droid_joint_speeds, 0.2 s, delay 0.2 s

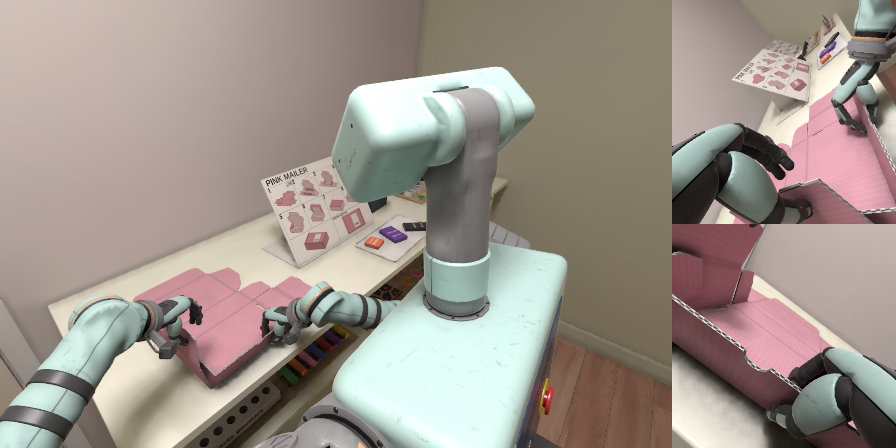R joints 28 20 -40 123 28 -104 92, 449 -41 19, 19 21 -96, 98 -4 18, 0, tips 13 35 103, 18 44 104, 5 46 104. L joints 55 59 -39 113 98 -60 9, 499 107 136, 12 -22 -97, -45 86 -25, 31, tips 12 -17 105, 18 -61 105, 4 -61 105. Torso joints 218. Base. Camera -26 303 632, 55 -69 -47, -78 -62 0

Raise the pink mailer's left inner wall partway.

[0.00, 0.01, 0.01, 0.00, 0.01, 0.01, 0.00, 1.00, 0.000, 0.000, 0.000, 0.000, 0.000, 0.000, 0.000, 0.000, 0.000, -0.69, 0.36, 0.54, -0.07, 0.67, 0.40, -1.10, 0.64, 0.000, 0.000, 0.000, 0.000, 0.000, 0.000, 0.000, 0.000, 0.000, 0.000, 0.000, 0.000, 0.00]
